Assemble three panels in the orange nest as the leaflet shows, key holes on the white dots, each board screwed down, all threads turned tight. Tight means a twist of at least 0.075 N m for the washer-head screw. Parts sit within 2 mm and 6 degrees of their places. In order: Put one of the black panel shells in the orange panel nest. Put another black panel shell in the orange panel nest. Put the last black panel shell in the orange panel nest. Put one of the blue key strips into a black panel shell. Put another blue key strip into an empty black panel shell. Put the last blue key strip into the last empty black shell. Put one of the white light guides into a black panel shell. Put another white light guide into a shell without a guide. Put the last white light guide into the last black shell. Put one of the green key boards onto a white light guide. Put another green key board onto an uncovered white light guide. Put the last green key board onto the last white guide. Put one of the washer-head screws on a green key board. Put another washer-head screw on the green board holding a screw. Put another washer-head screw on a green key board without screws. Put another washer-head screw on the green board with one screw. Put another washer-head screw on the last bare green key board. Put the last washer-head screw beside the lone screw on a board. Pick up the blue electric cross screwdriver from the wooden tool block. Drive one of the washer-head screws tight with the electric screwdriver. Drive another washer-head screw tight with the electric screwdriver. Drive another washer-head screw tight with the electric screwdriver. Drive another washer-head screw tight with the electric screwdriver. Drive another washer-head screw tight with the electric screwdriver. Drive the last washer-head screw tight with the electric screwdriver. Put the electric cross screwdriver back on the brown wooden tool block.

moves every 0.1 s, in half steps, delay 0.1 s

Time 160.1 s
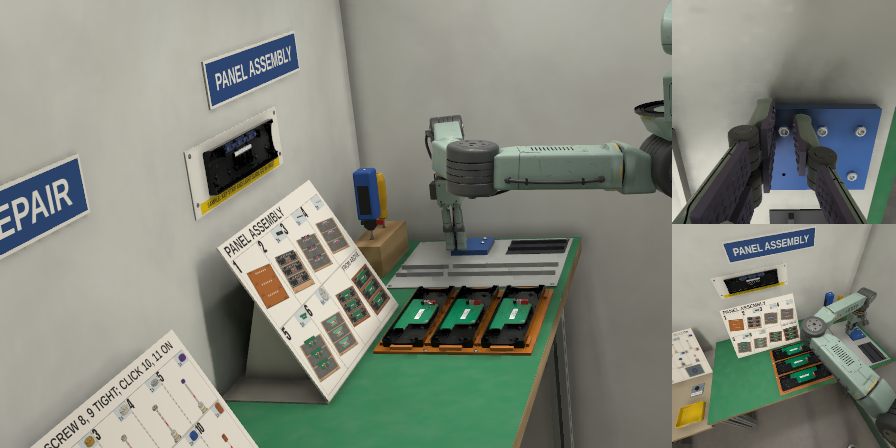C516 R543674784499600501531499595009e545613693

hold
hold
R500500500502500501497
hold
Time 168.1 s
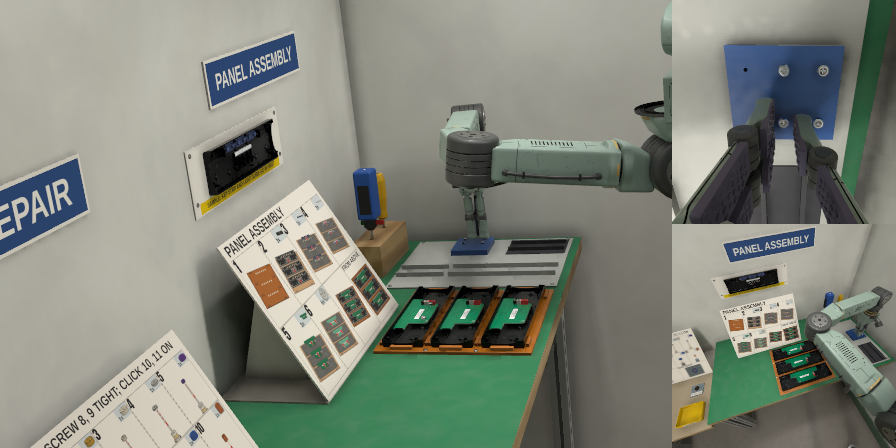C516 R555671788500600499531501595014e546610699

R500514500
hold
hold
R498500499504500500500
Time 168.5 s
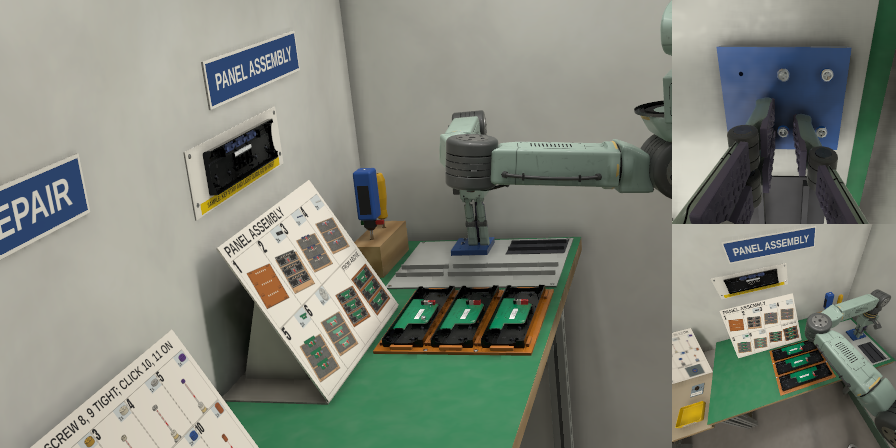C516 R556674788500600498531502595014e546612699

R499498497507500499500
hold
R500502500
hold
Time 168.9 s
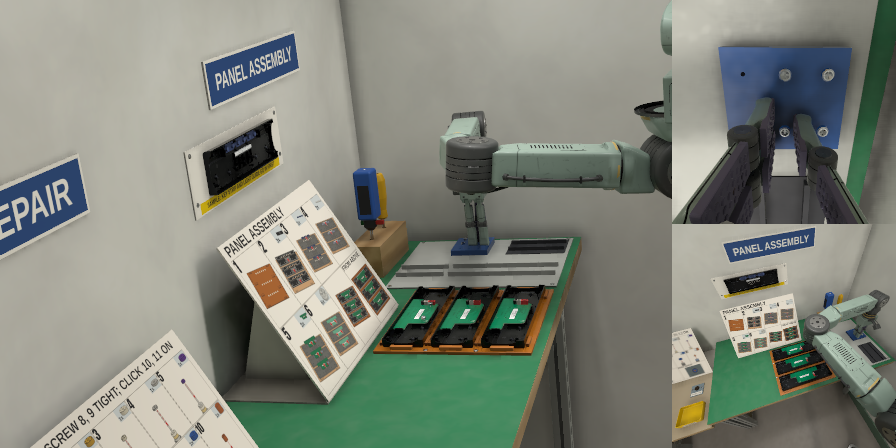C516 R555674788500600502531499595014e546612697

hold
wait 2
R500502500502500501492
hold
hold
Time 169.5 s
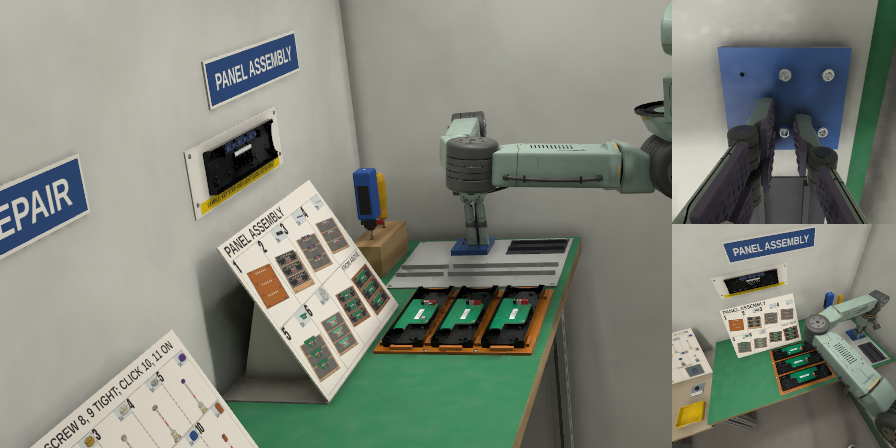C516 R555674788500600502531498595011e546612697

hold
hold
R500500500500500500497
hold
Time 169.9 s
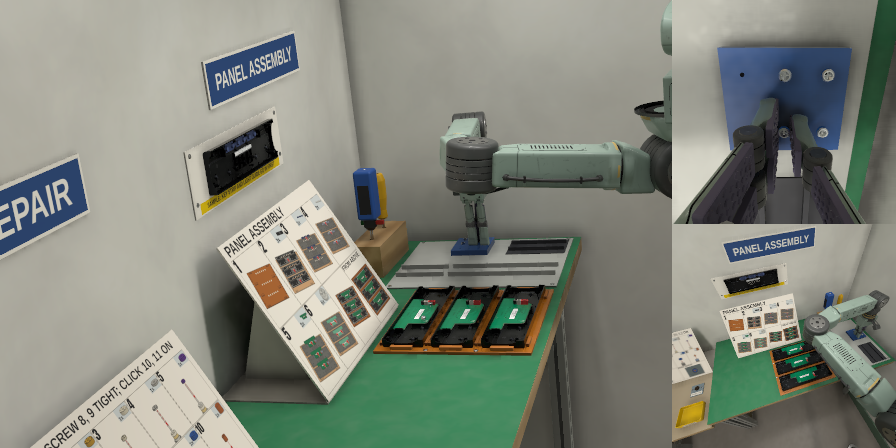C516 R555674788500600502531498595008e546612697

hold
R500498500
R500492500
R500482500
R500470500
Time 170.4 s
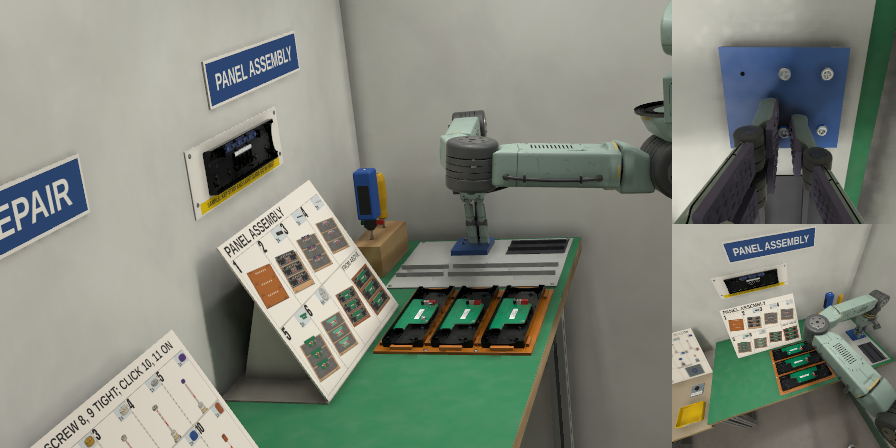C516 R555673788500600502531498595008e546612697

R496468476
R488476434
R481484399
R479492389498500499500
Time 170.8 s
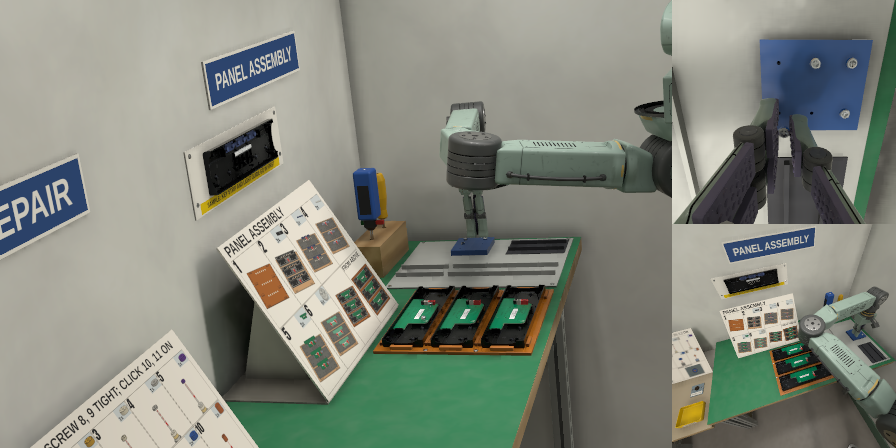C516 R553667776500600502531498595008e546609684

R480498387
R482500387
R482498387e532512391
R481498388
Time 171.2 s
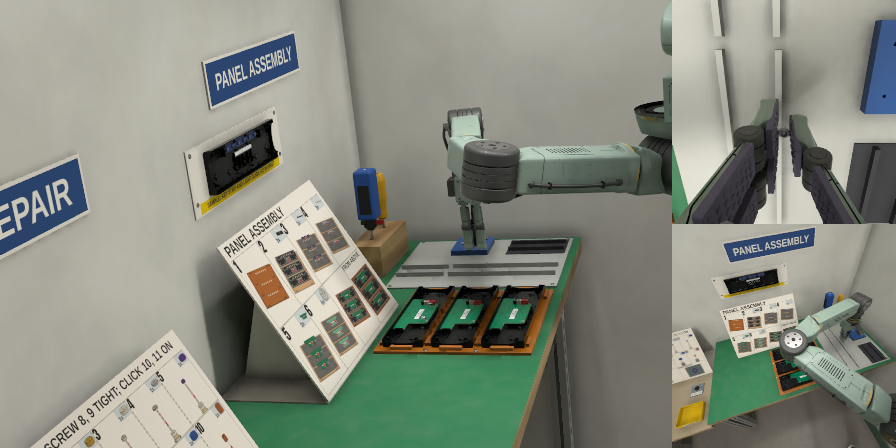C516 R549666751500600502531498595008e552610660

R480500387
R479498389
R480498387
R481498390496500500500
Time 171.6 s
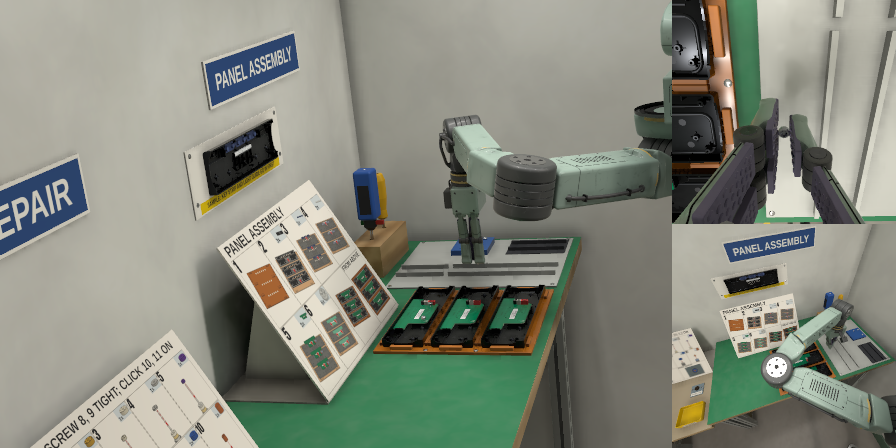C516 R545666727500600502532498595008e564612638

R481498390
R481498390
R480502392
R481506397
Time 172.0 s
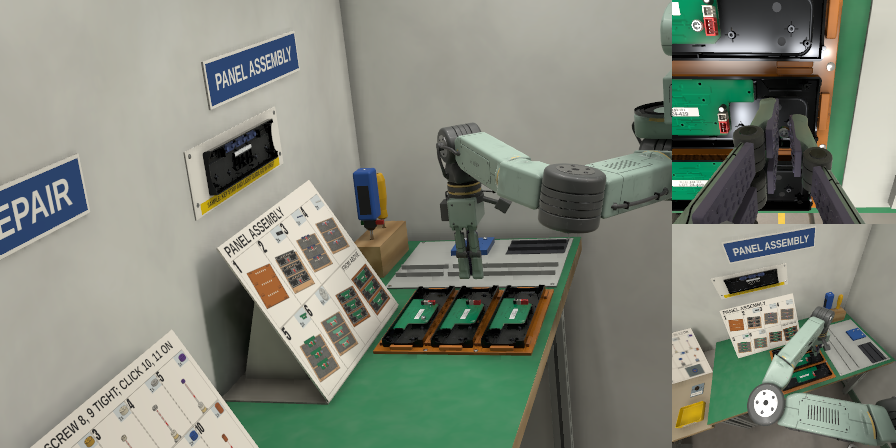C516 R541666703500600501531499595008e579614621

R487516422
R493530456
R497530487
R500516500
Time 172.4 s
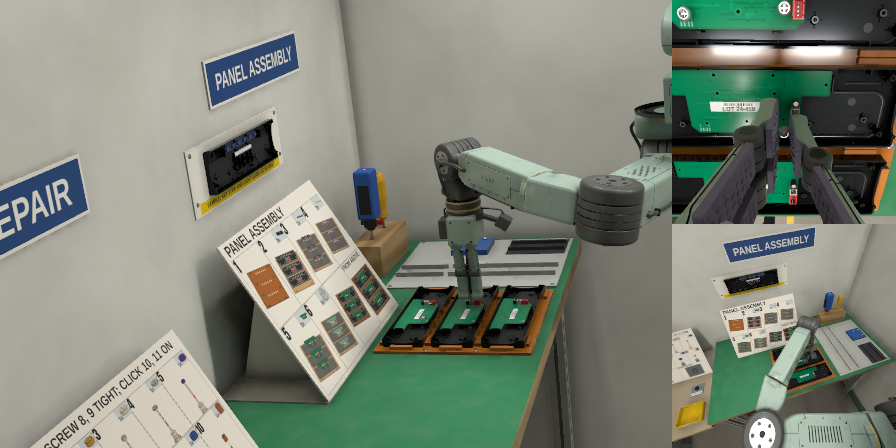C516 R540671693500600500531500595008e587618616

hold
hold
hold
hold
R500502500502500501500
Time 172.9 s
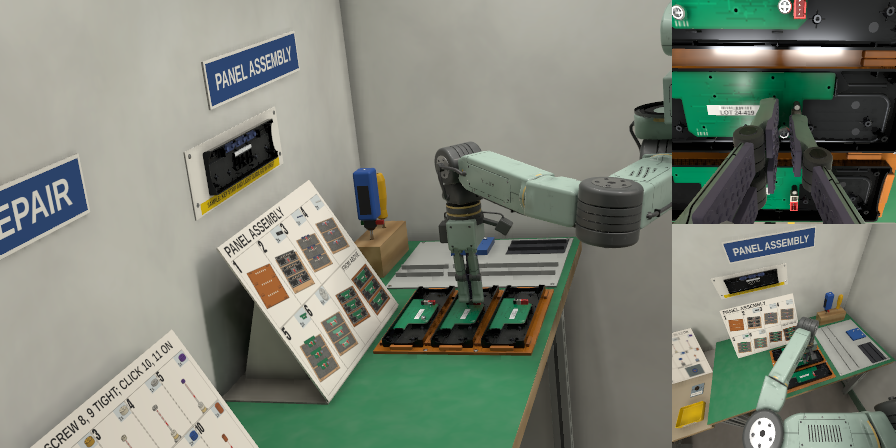C516 R540671693500600500531500595008e587618616

R500506500503500504500
hold
R500502500502500501500
hold
